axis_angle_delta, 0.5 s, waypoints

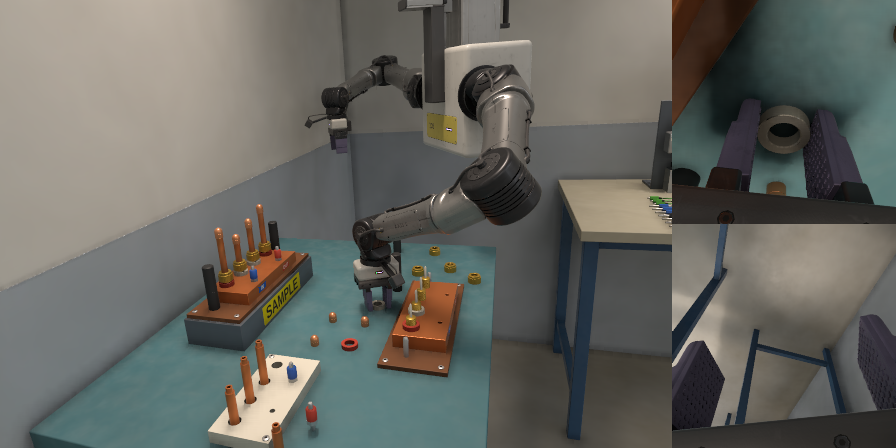R 309 -399 278, 0 0 -100, 0 -100 0, 94. L 370 290 14, 0 0 -100, 100 0 0, 33. Base. Camera 605 1237 519, -15 -94 -30, -98 18 -8

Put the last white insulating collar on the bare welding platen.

right position: 0.0 0.0 0.0
left position: -0.7 0.6 6.0; gripper: 0.0
base: 0.0 0.0 0.0
